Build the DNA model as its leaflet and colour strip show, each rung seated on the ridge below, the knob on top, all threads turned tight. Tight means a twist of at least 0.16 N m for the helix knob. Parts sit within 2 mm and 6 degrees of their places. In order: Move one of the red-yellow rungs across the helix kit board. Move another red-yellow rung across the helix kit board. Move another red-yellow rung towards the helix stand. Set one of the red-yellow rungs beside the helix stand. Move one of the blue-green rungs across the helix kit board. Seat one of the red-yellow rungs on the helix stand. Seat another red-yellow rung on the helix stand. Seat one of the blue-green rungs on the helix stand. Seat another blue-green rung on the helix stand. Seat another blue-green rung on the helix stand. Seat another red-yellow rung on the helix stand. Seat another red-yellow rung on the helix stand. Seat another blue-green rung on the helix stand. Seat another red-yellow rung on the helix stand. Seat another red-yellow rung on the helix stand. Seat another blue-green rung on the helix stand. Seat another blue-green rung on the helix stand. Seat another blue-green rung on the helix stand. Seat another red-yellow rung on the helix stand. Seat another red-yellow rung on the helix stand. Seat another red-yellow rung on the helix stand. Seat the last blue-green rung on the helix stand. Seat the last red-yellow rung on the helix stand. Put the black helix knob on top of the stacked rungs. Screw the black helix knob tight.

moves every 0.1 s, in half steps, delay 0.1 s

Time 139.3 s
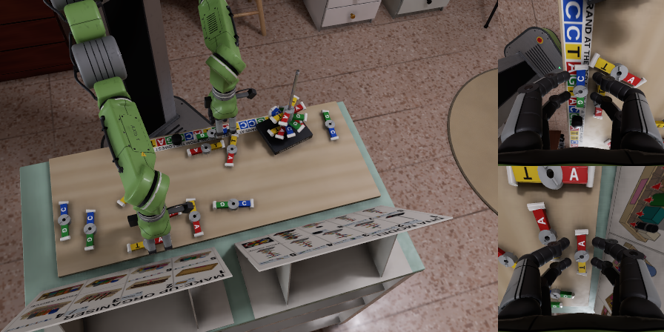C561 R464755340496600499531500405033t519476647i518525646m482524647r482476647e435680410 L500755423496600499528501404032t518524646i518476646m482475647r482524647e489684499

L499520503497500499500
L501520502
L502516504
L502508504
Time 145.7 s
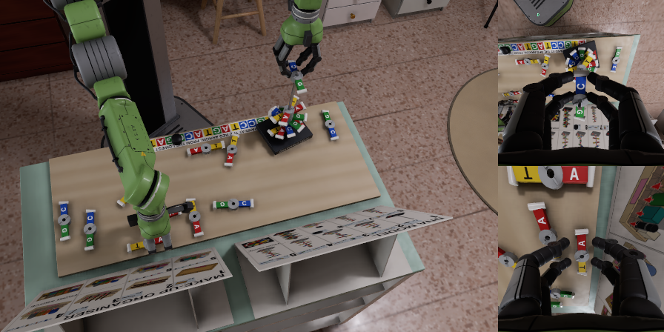C561 R464754340496600499531500405033t519476647i518525646m482524647r482476647e435680410 L545703432500600492598502521017t518516646i518483646m482482646r482517646e503664497

R503514501 L499584503495500498500
R502522504 L499582503
R502524504 L499576503
R501520502 L499558503
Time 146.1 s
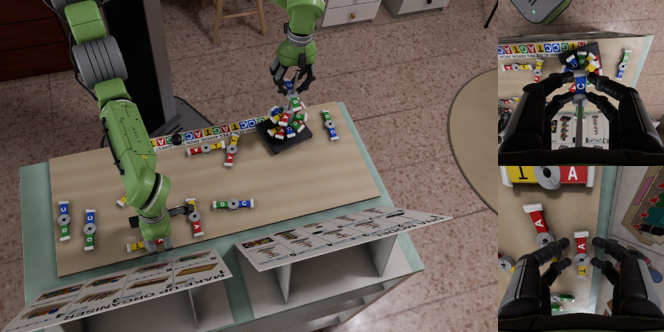C561 R464758340495600499530501405033t519476647i518525646m482524647r482476647e435680410 L545721432500600490598502521017t518516646i518483646m482482646r482517646e501674500

R499514503 L499538503
L499516503
hold
hold
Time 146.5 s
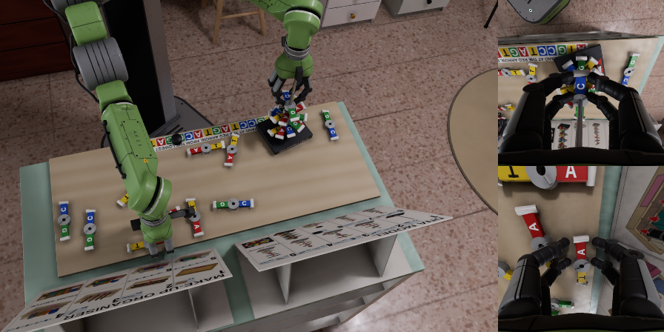C561 R464761340495600499530500405032t519476647i518524646m482524647r482476647e436680409 L545730432500599490598502521017t518516646i518483646m482482646r482517646e501677501

Rt500503500i500498501m500497500r500504500 Lt501490496i499515494m499516494r499483493
Rt500505500i500496500m500494500r500506499 Lt500497499i500505498m500506498r500494498
Rt500505500i500495500 Lt500501500i500499500m500499500r500501500
R499500503t500505500i500494500m500494500r500506500 Lt500501500i500499500m500499500r500501500
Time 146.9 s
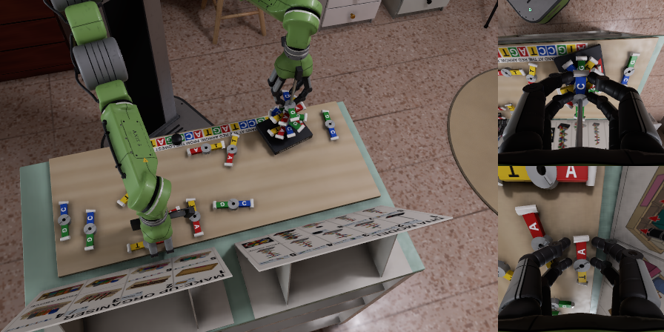C561 R464761340496600499530500405029t519478647i518523647m482522647r482478647e436680409 L545730432500599490598502521018t518517646i518482646m482482646r482517646e500677501

Rt500505500i500495500m500494500r500505500 Lt500502500i500499500m500498500r500501500
Rt500505500i500495500m500499499r500499500 Lt500502500i500498500m500498500r500502500
Rt500502499i500496499m500495498r500505498 Lt500504500i500496500m500496500r500504500
Rt500507497i500488496m500486495r500513495 Lm500497500
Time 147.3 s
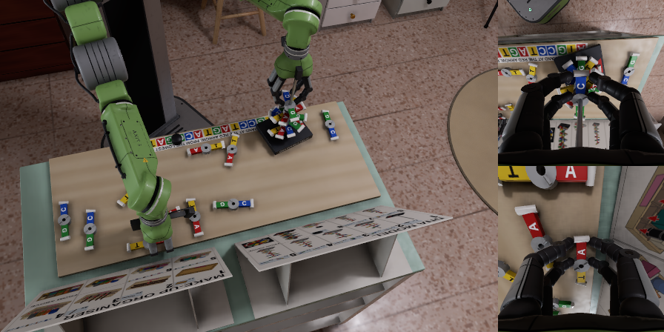C561 R464761340496600499530500405021t519483647i518520647m482519648r482481647e436680409 L545730432500599490598502521023t518519646i518480646m482479646r482519647e500677501

Rt500513494i500480491m500478491r500522491 Lt500503500i500498500r500503500
Rt500515493i500478490m500477490r500523490 Lt500502500i500499500r500502500
hold
Rt500514494i500480492r500522491 Li500499500r500501500
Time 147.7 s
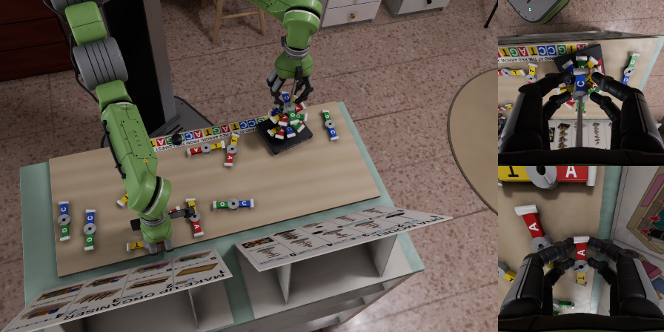C561 R464761340496600499530500405018t518484646i518518646m482517646r482482646e436680409 L545730432500599490598502521030t518523646i518477646m482476647r482523647e500677501

Lt500501500
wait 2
R499478503 L498486513
R504460507500496500500 L500470525
R522448532498480501500 L515458544502502499500
R541446562499462503500 L536454562503506501500
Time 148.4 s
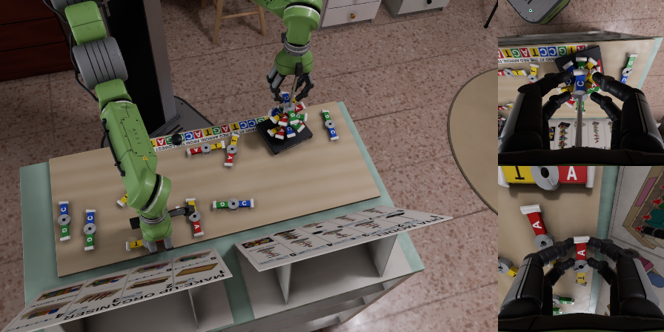C561 R465757340496600499531500405018t518484646i518518646m482517646r482482646e435680410 L545727434501599489598502521032t518524646i518476646m482476647r482524647e500677503

R554444578499456503500 L555460577504516500500
R560442581501456502500 L568472584504528500500
R560442581501456502500 L574486583506542499500
R559440579501456502500 L574494583506550499500
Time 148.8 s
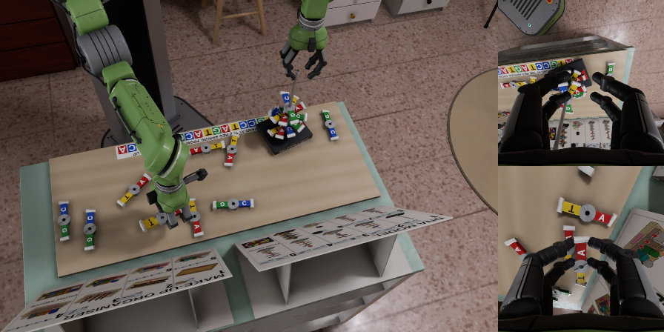C561 R474746354495600496556500417018t518484646i518518646m482517646r482482646e436683422 L555719448500600491600501510032t518524646i518476646m482476647r482524647e501673507

R557440580503458501500 L569500576505554497500
R557440580503458501500 L560502568504552498500
R555440580501458502500 L540504549504540498500
R555438580501458502500 L523502531501524497500
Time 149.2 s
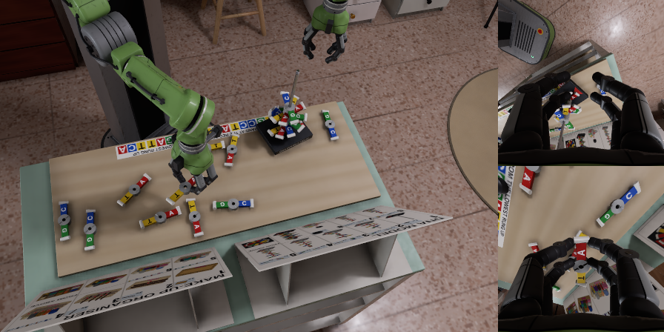C561 R486733371496600495579500439018t518484646i518518646m482517646r482482646e437682430 L569719464498600495596501473032t518524646i518476646m482476647r482524647e507669509

R556440579503458501500 L510500515501512497500
R556440579503458501500 L504500507
R556440579501460502500
R556440579501460502500
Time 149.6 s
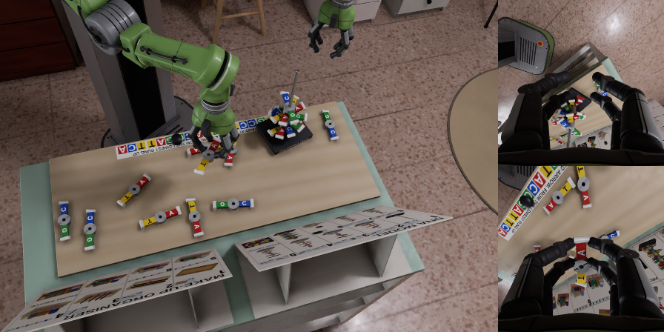C561 R498721387497600494594500465018t518484646i518518646m482517646r482482646e439677435 L573720468498600496592500462032t518524646i518476646m482476647r482524647e508668510

R557438580501458502500
R556438579500458500500
R558440578502456499500
R560442577502454499500
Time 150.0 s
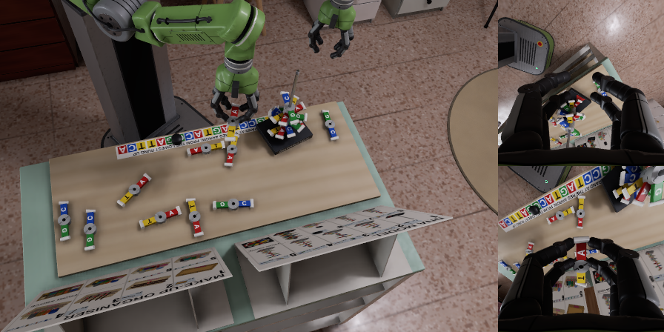C561 R509709402498600492600501491018t518484646i518518646m482517646r482482646e445670439 L573720468498600496592500462032t518524646i518476646m482476647r482524647e508668510

R562442573500450500500
R566444571500444500500
R572450566500438500500
R575458559500434500500
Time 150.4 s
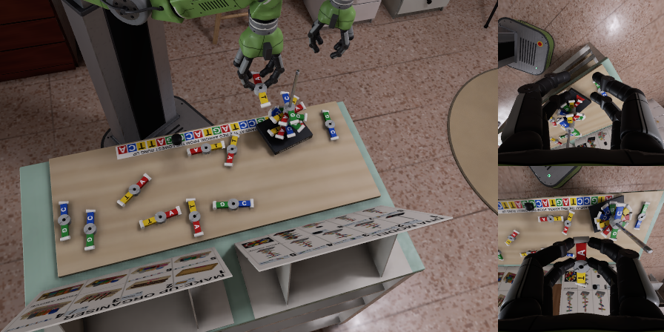C561 R524696419501600492595502531018t518484646i518518646m482517646r482482646e453661443 L573720468498600496592500462032t518524646i518476646m482476647r482524647e508668510

R573470542499434498500
R563484527501440497500
R539502513501460497500
R516514505501480497500
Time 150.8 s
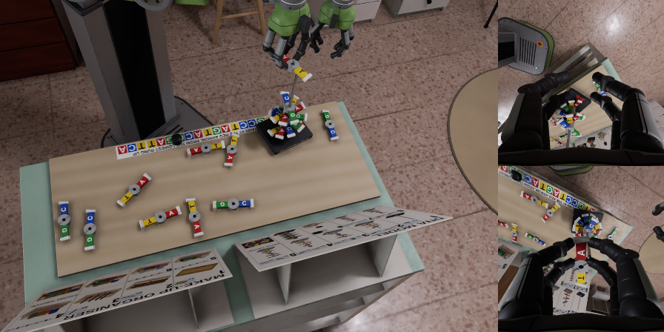C561 R539690429504600493571503570018t518484646i518518646m482517646r482482646e465653445 L573720469498600496592500462032t518524646i518476646m482476647r482524647e508668510

R502516499
hold
hold
R496500500
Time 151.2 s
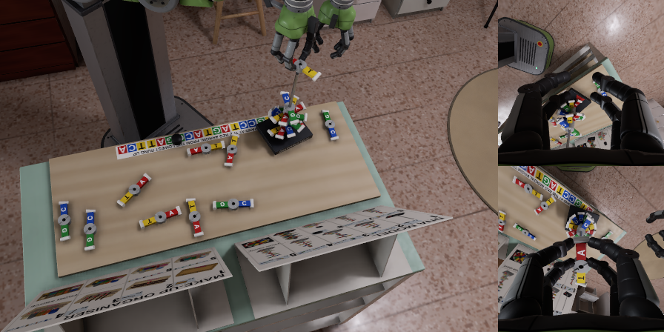C561 R542692430505600493564502576018t518484646i518518646m482517646r482482646e466655445 L573720468498600496592500462032t518524646i518476646m482476647r482524647e508668510

hold
hold
hold
hold
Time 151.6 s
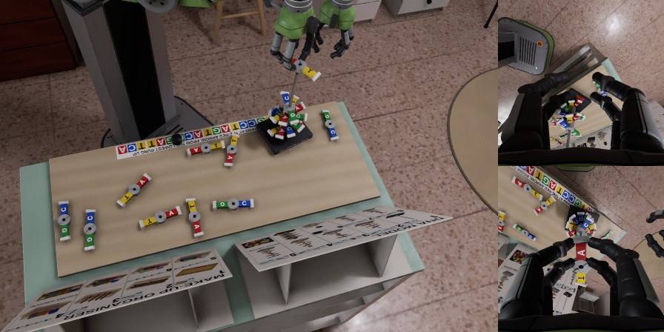C561 R542692430505600493565502576018t518484646i518518646m482517646r482482646e466655445 L573720469498600496592500462032t518524646i518476646m482476647r482524647e508668510

R495498498 L495496498
R492500498
R494500497 L495498498
hold
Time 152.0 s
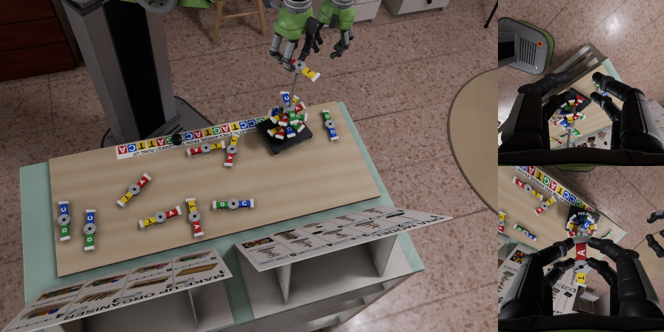C561 R541693430505600493565502576018t518484646i518518646m482517646r482482646e466655445 L573720468498600496592500462032t518524646i518476646m482476647r482524647e508668510

hold
hold
R496500500498500501500
R495504503496500502500
R495508503
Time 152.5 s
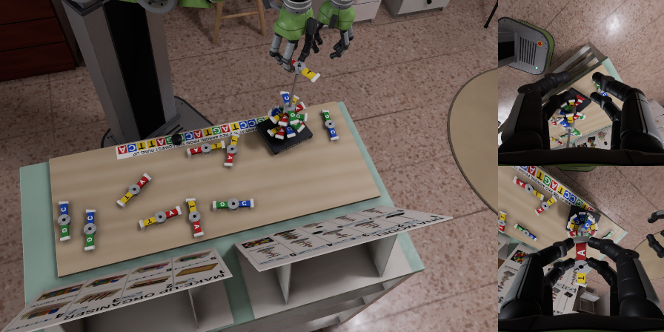C561 R541693429505600493565502576018t518484646i518518646m482517646r482482646e466655445 L573720468498600496592500462032t518524646i518476646m482476647r482524647e508668510

R496512500
hold
hold
hold
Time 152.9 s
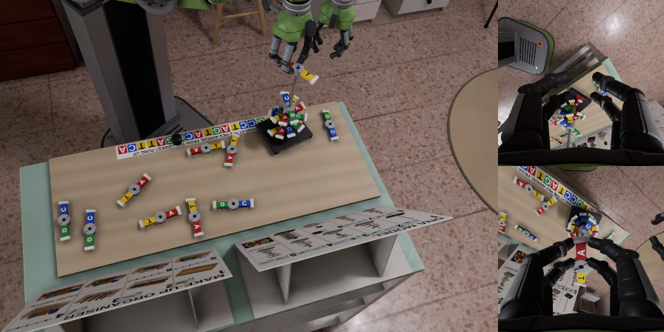C561 R541695430504600492565503576018t518484646i518518646m482517646r482482646e466656446 L573720468498600496592500462032t518524646i518476646m482476647r482524647e508668510

hold
Ri499479491m499479491r499522491
R496502502i499479491m499479491r499522491
R496508502i499479492m499479491r499522491
R496516500
R496526500i499479492m499479491r499522491
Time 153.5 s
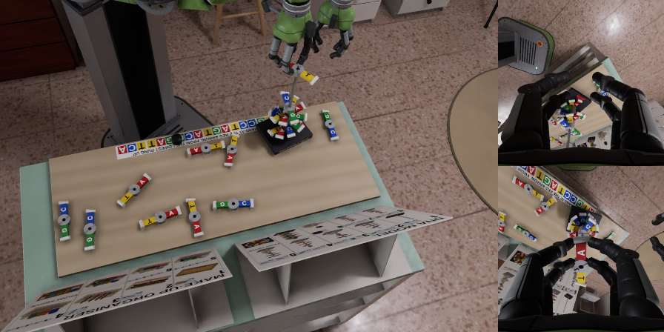C561 R541696430504600492565503576018t518484646i518518646m482517646r482482646e465657446 L573720468498600496592500462032t518524646i518476646m482476647r482524647e508668510

R496542500i499479491m499479491r499522491
R497558499i499479491m499479491r499521491
R497572499499500498500i499479491m499479491r499521491
R497578499i499479491m499479491r499521491
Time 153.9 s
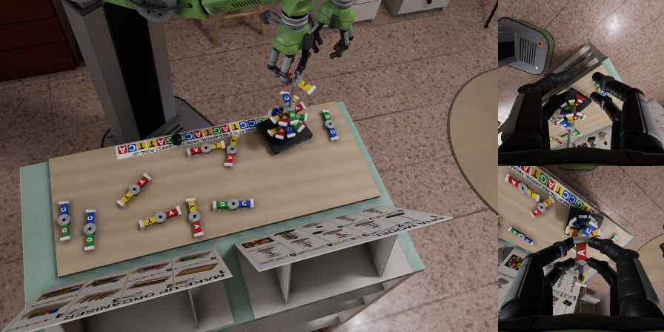C561 R541706430504600492565504576018t518484646i518518646m482517646r482482646e465662446 L573720468498600496592500462032t518524646i518476646m482476647r482524647e508668510

R496578500498500496500i499479491m499479491r499522491
R496574500i499479491m499479491r499522491
R496562500i499479491m499479491r499521491
R497544499i499479491m499479491r499521491
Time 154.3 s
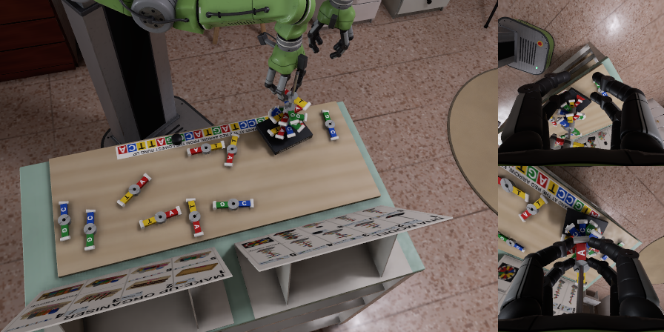C561 R541723430505599491565504576018t518484646i518518646m482517646r482483646e462671446 L573720468498600496592500462032t518524646i518476646m482476647r482524647e508668510

R497524499t500507497i499489496m499489496r499511496
Rt501500500i500499500m500499500r500501500
Rt500499500i500501500m500501500r500499500
Rt500499500i500502500m500501500r500499500
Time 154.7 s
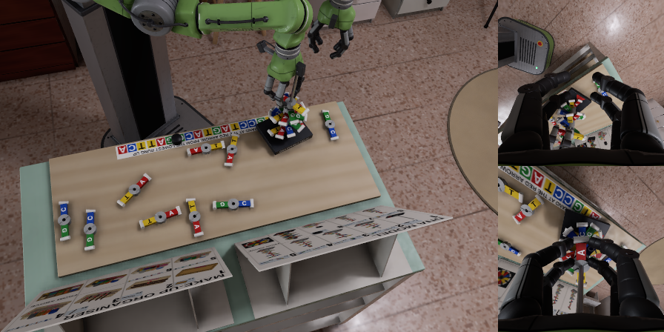C561 R541727430505599491565503576020t519483646i518519646m482518647r482481647e462673446 L573720468498600496592500462032t518524646i518476646m482476647r482524647e508668510

Rt500498500i500502500m500502500r500498500
Rt500498500i500502500m500502500r500498500
Rt500495500i500504500m500505500r500495500
Ri500503500r500497500
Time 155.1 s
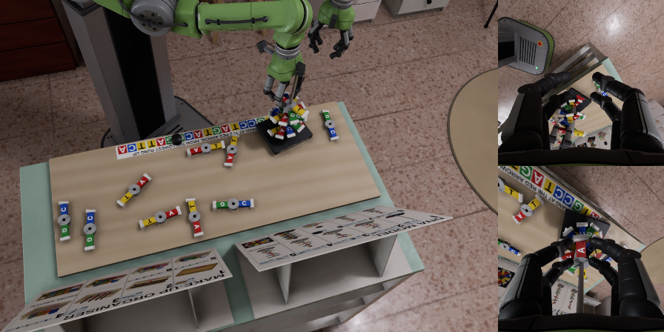C561 R541727430506599491565503576025t518480646i518521646m482521647r482479647e462673446 L573720468498600496592500462032t518524646i518476646m482476647r482524647e508668510

hold
Rt500498500r500499500
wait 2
R488484507
R478468510500496500500
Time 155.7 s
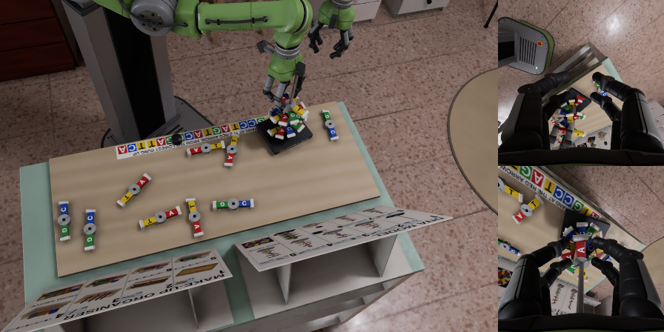C561 R541727430506599491565503576032t518476646i518524647m482524647r482476647e462673446 L573720468498600496592500462032t518524646i518476646m482476647r482524647e508668510

R453454498503476501500
R431452478504458503500
R416474454502454504500
R410502435501458502500
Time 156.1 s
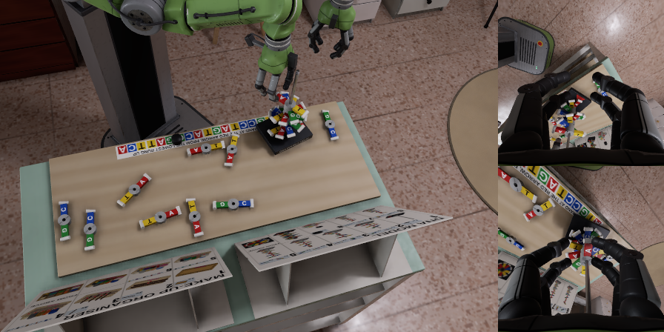C561 R533719429507599493552502585032t518476646i518524647m482524647r482476647e454673446 L573720468498600496592500462032t518524646i518476646m482476647r482524647e508668510

R411524423502464504500
R416534420502470504500
R420540420501474502500
R421542422499476503500
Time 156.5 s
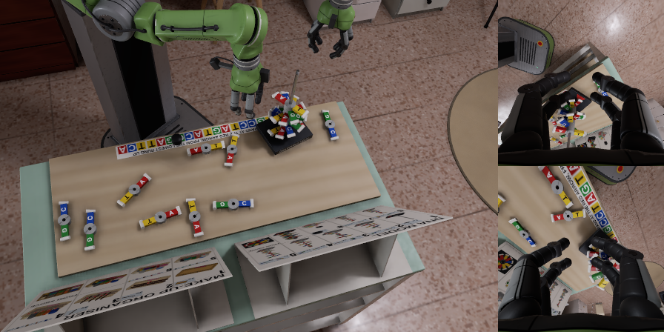C561 R516722414508600496528502596032t518476646i518524647m482524647r482476647e440676443 L573720468498600496592500462032t518524646i518476646m482476647r482524647e508668510

R422544424499478503500
R422544424499480503500
R421544422498480501500
R421544422498480501500
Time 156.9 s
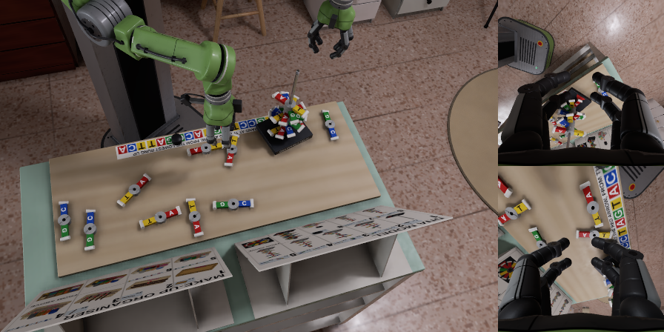C561 R500731397507600498511501599032t518476646i518524647m482524647r482476647e432679442 L573720468498600496592500462032t518524646i518476646m482476647r482524647e508668510

R424544423499480503500
R424544423499480503500e491500480
R424542423498478501500e493498474
R424542423498478501500
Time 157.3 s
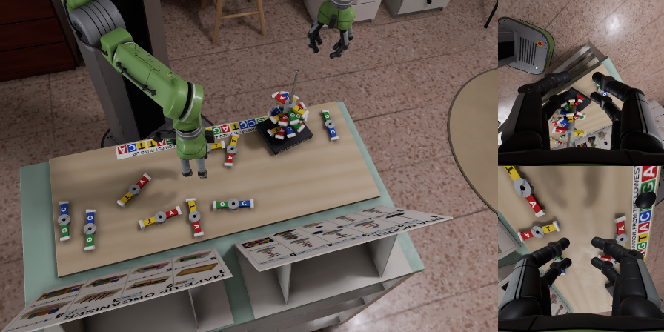C561 R484741380507600500496501600032t518476646i518524647m482524647r482476647e429680438 L573720468498600496592500462032t518524646i518476646m482476647r482524647e508668510

R424540423498476501500
R422538424499474503500
R425534425497470504500
R432528432497470504500
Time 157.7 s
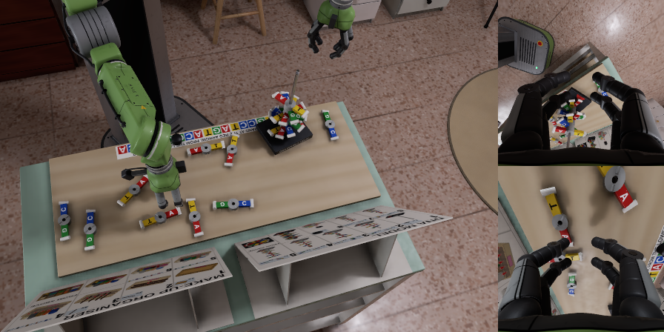C561 R468750364506600501478500598032t518476646i518524647m482524647r482476647e428680431 L573720468498600496592500462032t518524646i518476646m482476647r482524647e508668510

R449518452499476503500
R469508472498484501500
R483502486498490501500
R493500495
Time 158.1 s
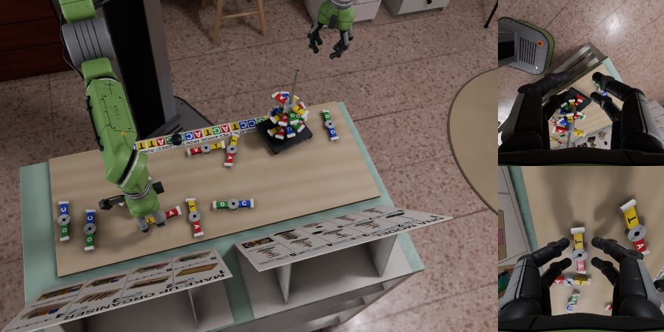C561 R458754353505600502462500592032t518476646i518524647m482524647r482476647e427679423 L573720468498600496592500462032t518524646i518476646m482476647r482524647e508668510

L499498503
R501498502498500501500
hold
hold
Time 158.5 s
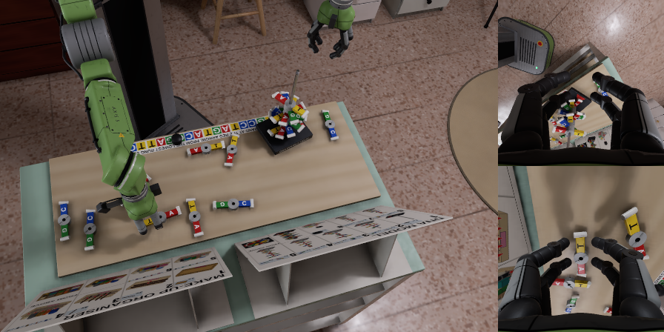C561 R457754352504600502460500592032t518476646i518524647m482524647r482476647e427679422 L573720468498600496592500462032t518524646i518476646m482476647r482524647e508668510

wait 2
R499498503
R500498504
R502498504
hold
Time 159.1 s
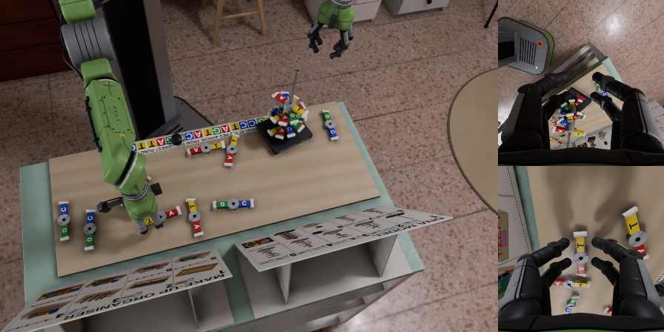C561 R457754352504600502460500592032t518476646i518524647m482524647r482476647e427679423 L573720468498600496592500462032t518524646i518476646m482476647r482524647e508668510

hold
hold
R498508501
R498516501
R499522503
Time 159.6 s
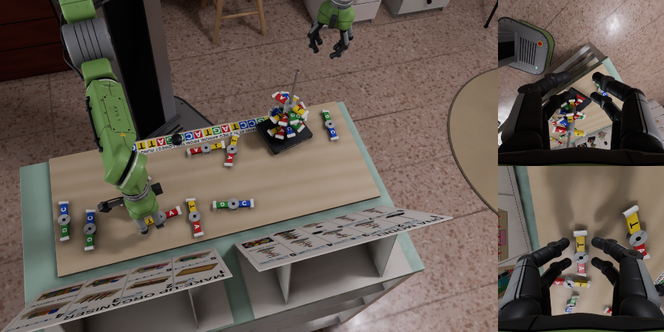C561 R457755352504600502460500592032t518476646i518524647m482524647r482476647e427679423 L573720468498600496592500462032t518524646i518476646m482476647r482524647e508668510

R501526502
R500520500
R499514503
hold
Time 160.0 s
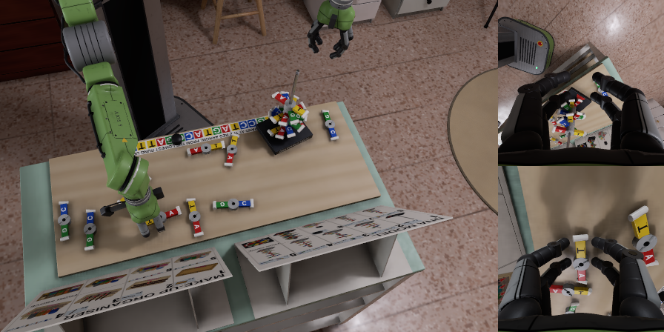C561 R457760352504600502460500591032t518476646i518524647m482524647r482476647e428680421 L573720468498600496592500462032t518524646i518476646m482476647r482524647e508668510

hold
hold
Rt500504500i500496500m500494500r500505500
hold
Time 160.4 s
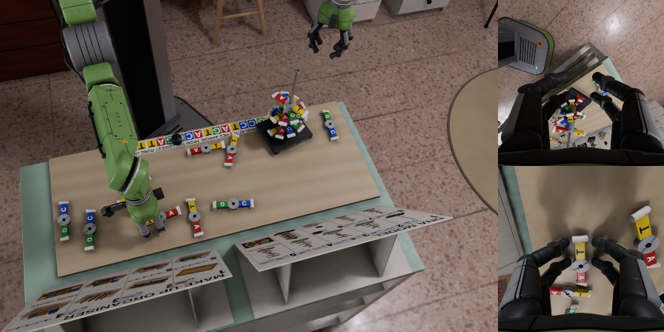C561 R457761352504600502460500592032t518476646i518524646m482524647r482476647e428681422 L573720468498600496592500462032t518524646i518476646m482476647r482524647e508668510

Rt500504500i500496500r500505500
Rt500504500i500496500m500494500r500505500
Rt500504500i500496500m500494499r500505499
Rt500504500i500496500m500499499r500500499
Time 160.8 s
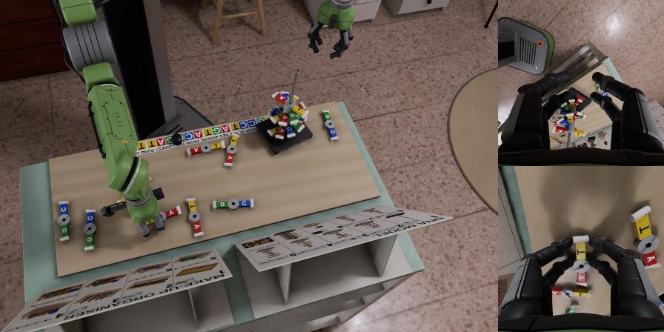C561 R457761352504600502460500592023t518480646i518520646m482519647r482480647e428681422 L573720468498600496592500462032t518524646i518476646m482476647r482524647e508668510

Rt500501500i500499500m500496499r500503499
Rt500506498i500491497m500488496r500511496
Rt500511495i500484493m500480492r500519493
Rt500510496i500485494m500483493r500517494
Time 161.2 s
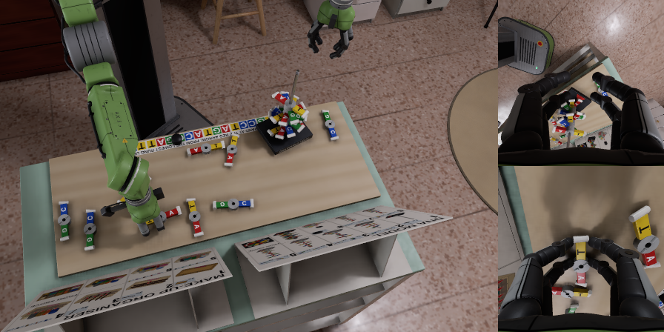C561 R457761353504600502460500592020t518482647i518518646m482518647r482481646e428680422 L573720468498600496592500462032t518524646i518476646m482476647r482524647e508668510

Rr500517494
Rm500484494
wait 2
R500480500
R505460504
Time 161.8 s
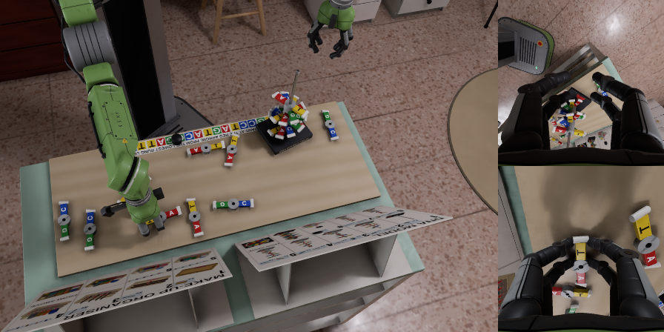C561 R457761353504600502460500592018t518483646i518517646m482517646r482482646e428681422 L573720468498600496592500462032t518524646i518476646m482476647r482524647e508668510

R529448523499506498500
R556444545499512498500t500510496i500485495m500483494r500518494
R571442559501518497500t500512495i500483493m500481492r500520492
R574440565501522497500t500513494i500481492m500479491r500522491
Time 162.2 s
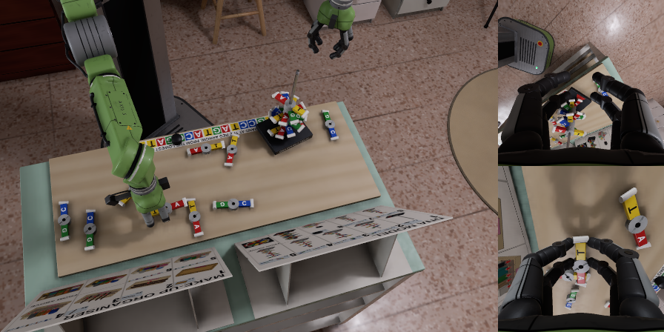C561 R463752357505600501464501593018t518483646i518517646m482517647r482482646e428680426 L573720468498600496592500462032t518524646i518476646m482476647r482524647e508668510

R573440567502524499500i500480492m500478491r500522491
R572438566502524499500t500513495
R572436566502524499500
R570436567502524499500
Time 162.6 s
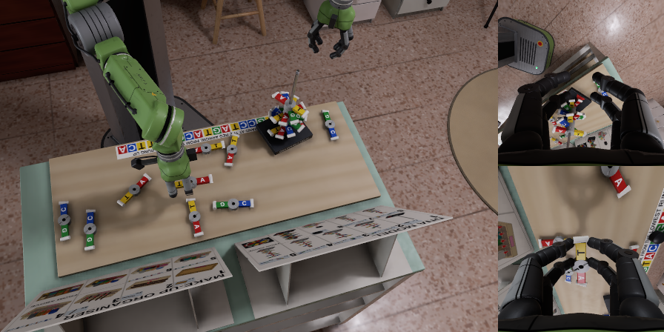C561 R478739371506600499479502598018t518483646i518517646m482517647r482482646e430679433 L573720468498600496592500462032t518524646i518476646m482476647r482524647e508668510

R570436567502522499500
R570438567501522497500
R570436567501524497500
R569436565502524499500
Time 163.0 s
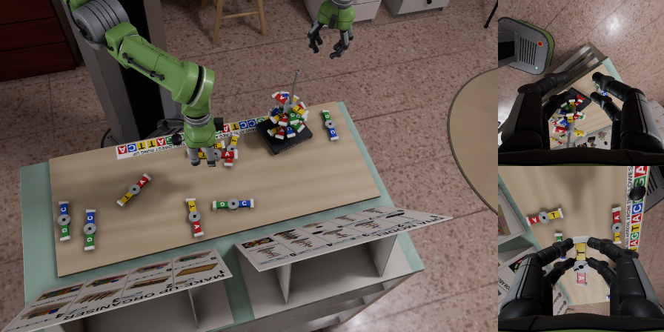C561 R491728383506600498494502600018t518483646i518517646m482517647r482482646e433676437 L573720468498600496592500462032t518524646i518476646m482476647r482524647e508668510

R571436564502524499500
R571438564502522499500
R570436567500522500500
R567438566500522500500
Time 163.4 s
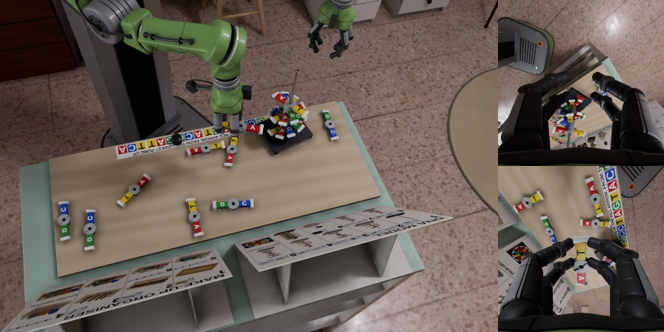C561 R508713398507600497513502599018t518483646i518517646m482517647r482482646e440672438 L573720468498600496592500462032t518524646i518476646m482476647r482524647e508668510

R570436567501518497500
R570438567501514497500
R572440566
R571444564499498498500
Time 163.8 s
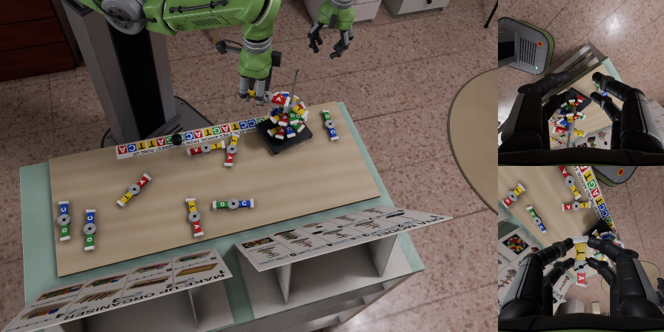C561 R523700412506600496527502596018t518483646i518517646m482517647r482482646e451665440 L573720468498600496592500462032t518524646i518476646m482476647r482524647e508668510

R568454559499482498500
R559466550501468497500
R538490532501472497500
R515510515501484497500
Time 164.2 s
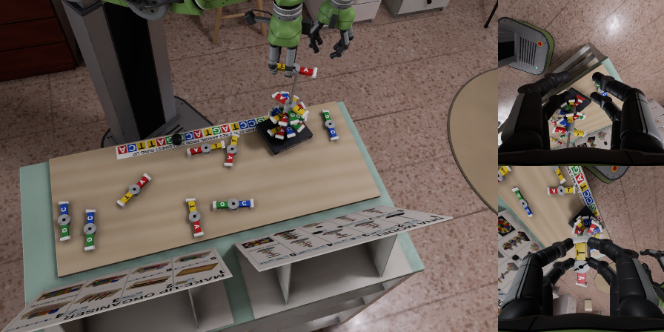C561 R538691424507600496516503599018t518483646i518517646m482517647r482482646e463657442 L573720468498600496592500462032t518524646i518476646m482476647r482524647e508668510

R499514503501492497500
R496506500
R495502498
hold
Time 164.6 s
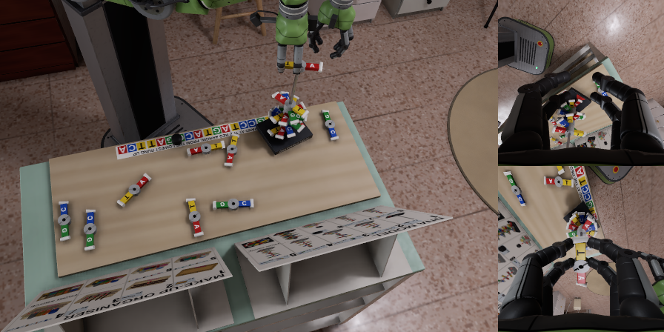C561 R540692426508600497508503600018t518483646i518517646m482517647r482482646e464658443 L573720468498600496592500462032t518524646i518476646m482476647r482524647e508668510

hold
R498500501
hold
hold
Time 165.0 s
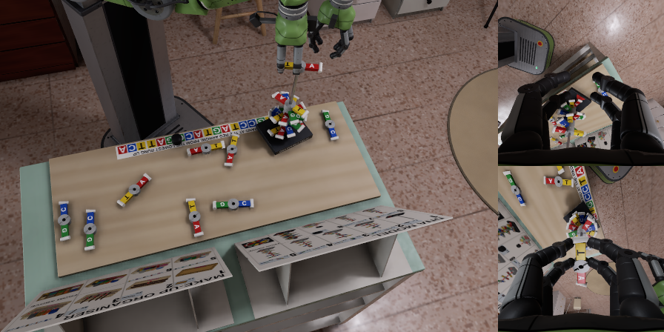C561 R540693426508600497508502600018t518483646i518517646m482517647r482482646e464658443 L573720468498600496592500462032t518524646i518476646m482476647r482524647e508668510

R495502498500502500500
R495506498t501514494i499481492m499478491r499522491
R495510498502502499500
R496510500
